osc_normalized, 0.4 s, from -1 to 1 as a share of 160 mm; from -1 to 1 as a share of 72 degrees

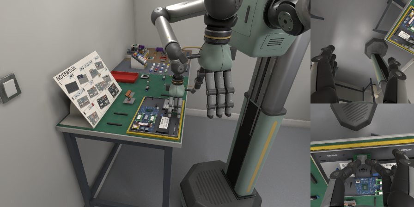R 358 -59 51, 0 0 -100, 36 93 0, 8, tips 0 -12 145, 23 78 144, 0 14 147, -23 84 143. L 397 362 359, 0 0 -100, 1 -100 0, 126, tips 0 76 145, 23 -74 147, 0 -74 147, -23 -74 147. Base. Camera 615 798 620, -14 -84 -52, -99 17 0

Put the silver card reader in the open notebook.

[0.004, -0.009, -0.079, 0.007, 0.005, 0.000, 1.00, 0.000, 0.000, 0.000, 0.000, 0.000, 0.000, 0.000, 0.000, 0.000, 0.000, 0.000, 0.000, 0.000, 0.000, 0.000, 0.000, 0.000, 0.000, -1.00, 0.000, 0.000, 0.000, 0.000, 0.000, 0.000, 0.000, 0.000, 0.000, 0.000, 0.000, 0.000, 0.000, 0.000, 0.000]
